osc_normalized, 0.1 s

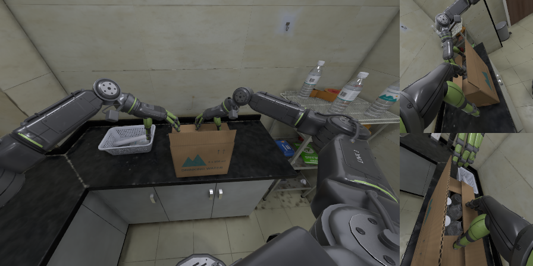R 536 -268 1039, 6 8 -100, 66 75 10, 96, tips 14 -12 123, 24 102 126, 4 106 125, -12 107 122, -28 102 104. L 524 -63 1101, -1 -14 -99, 12 98 -14, 96, tips 15 12 123, 21 -106 124, 4 -105 126, -13 -107 122, -27 -102 104. Base. Head -23 41. Camera 102 -36 1443, 70 -30 -65, -40 -92 0

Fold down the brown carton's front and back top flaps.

[0.015, -0.010, 0.011, -0.056, 0.042, 0.070, -1.00, 0.000, 0.000, 0.000, -0.003, 0.008, 0.000, 0.000, 0.000, 0.000, 0.000, 0.000, 0.000, 0.000, 0.000, 0.000, -0.061, -0.024, 0.019, -0.001, -0.003, 0.090, -1.00, 0.000, 0.000, 0.000, 0.000, 0.000, 0.000, 0.000, 0.000, 0.000, 0.000, 0.000, 0.000, 0.000, 0.000, 0.000, 0.000, 0.000, 0.000, 0.000, 0.000]
